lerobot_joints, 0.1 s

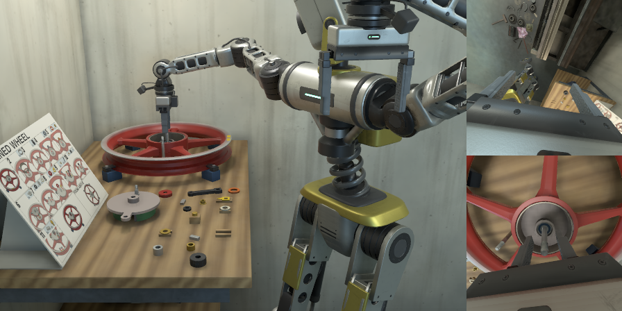R joints 66 112 -83 74 -77 77 -4, 171 -699 132, 0 0 -100, -57 -82 0, 45. L joints 161 60 -126 95 -55 115 -86, 340 350 433, 0 0 -100, 89 -46 0, 110. Torso joints 463. Base. Camera 939 884 616, -52 -79 -32, -83 56 -1
{"right_j1.pos": 66.2, "right_j2.pos": 112.4, "right_j3.pos": -83.4, "right_j4.pos": 74.1, "right_j5.pos": -76.9, "right_j6.pos": 77.5, "right_j7.pos": -4.3, "right_grip.pos": 40, "left_j1.pos": 161.1, "left_j2.pos": 59.8, "left_j3.pos": -126.2, "left_j4.pos": 94.6, "left_j5.pos": -55.2, "left_j6.pos": 115.3, "left_j7.pos": -85.7, "left_grip.pos": 100, "t1.pos": 463.5, "forward.pos": 0.0, "left.pos": 0.0, "turn_left.pos": 0.0}

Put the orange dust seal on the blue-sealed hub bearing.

{"right_j1.pos": 67.7, "right_j2.pos": 114.1, "right_j3.pos": -75.0, "right_j4.pos": 75.4, "right_j5.pos": -79.9, "right_j6.pos": 86.8, "right_j7.pos": -2.9, "right_grip.pos": 41, "left_j1.pos": 161.0, "left_j2.pos": 59.8, "left_j3.pos": -126.2, "left_j4.pos": 94.6, "left_j5.pos": -55.2, "left_j6.pos": 115.3, "left_j7.pos": -85.8, "left_grip.pos": 100, "t1.pos": 463.5, "forward.pos": -0.1, "left.pos": 0.0, "turn_left.pos": 0.0}
